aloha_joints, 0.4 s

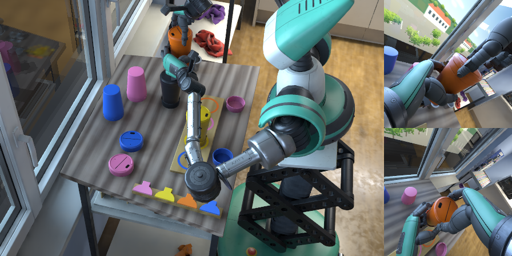R joints 152 23 -110 98 102 -108 117, 479 -102 324, 0 -1 -100, 56 -83 1, 75, tips 18 5 125, 23 95 126, 4 95 125, -10 43 56, -22 42 51. L joints 76 42 -68 124 33 -29 125, 478 -109 250, -7 -98 -19, -100 7 -1, 57, tips 16 -10 124, 24 -83 126, 7 -82 126, -10 -44 56, -22 -42 51. Torso joints 183. Base. Camera 173 1259 1333, 12 -68 -72, -97 -23 5
[1.322, 0.736, -1.188, 2.162, 0.578, -0.511, 2.185, 0.60, 0.016, -0.010, 0.124, 0.024, -0.083, 0.126, 0.007, -0.082, 0.126, -0.010, -0.044, 0.056, -0.022, -0.042, 0.051, 2.656, 0.406, -1.913, 1.706, 1.787, -1.885, 2.038, 0.78, 0.018, 0.005, 0.125, 0.023, 0.095, 0.126, 0.004, 0.095, 0.125, -0.010, 0.043, 0.056, -0.022, 0.042, 0.051, 0.183, 0.000, 0.000, 0.000]

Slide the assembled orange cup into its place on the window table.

[1.298, 0.730, -1.166, 2.180, 0.532, -0.557, 2.216, 0.64, 0.016, -0.007, 0.124, 0.024, -0.086, 0.126, 0.007, -0.083, 0.126, -0.010, -0.044, 0.056, -0.021, -0.042, 0.051, 2.654, 0.465, -1.886, 1.773, 1.737, -1.830, 1.935, 0.60, 0.028, 0.065, 0.104, 0.019, 0.070, 0.126, 0.004, 0.061, 0.118, -0.010, 0.043, 0.056, -0.021, 0.042, 0.051, 0.183, 0.000, 0.000, 0.000]
